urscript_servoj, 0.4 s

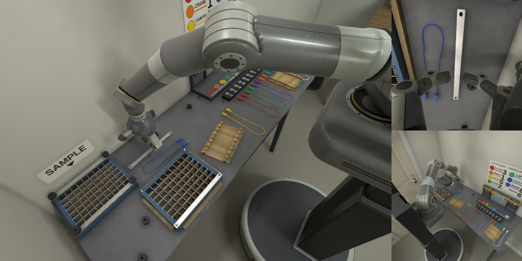R joints -40 72 -26 65 17 56 -2, 685 302 856, 3 0 -100, 100 -6 3, 22, tips 0 -24 158, 30 119 161, 0 21 160, -30 119 162. Torso joints 884. Base. Camera 166 564 1556, 43 -47 -77, -79 -61 -7
servoj([-0.6952, 1.2501, -0.4459, 1.1329, 0.2952, 0.9822, -0.0330])
rq_move(218)
set_thumb([0.000, -0.024, 0.158])
set_index([0.030, 0.119, 0.161])
set_middle([0.000, 0.021, 0.160])
set_ring([-0.030, 0.119, 0.162])
set_torso([0.884])
set_base([0.000, 0.000, 0.0000])

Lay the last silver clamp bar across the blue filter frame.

servoj([-0.6813, 1.2717, -0.4420, 1.1026, 0.2923, 0.9905, -0.0375])
set_thumb([0.000, -0.023, 0.158])
set_index([0.030, 0.126, 0.156])
set_middle([0.000, 0.022, 0.160])
set_ring([-0.030, 0.125, 0.157])
